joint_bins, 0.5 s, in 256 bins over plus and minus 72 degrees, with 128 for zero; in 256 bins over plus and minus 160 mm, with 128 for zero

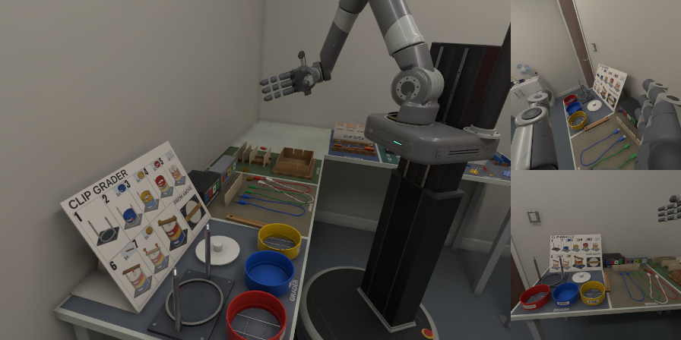R joints 67 29 -13 123 28 121 -91, 379 -278 429, 82 56 -14, 51 -81 -29, 152, tips 0 -92 176, 30 90 178, 0 90 178, -30 90 178. Torso joints 870. Base. Camera 824 757 601, -29 -86 -42, -95 29 5

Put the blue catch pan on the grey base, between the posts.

128 128 128 128 128 128 128 255 128 128 128 128 128 128 128 128 128 128 128 128 128 165 133 157
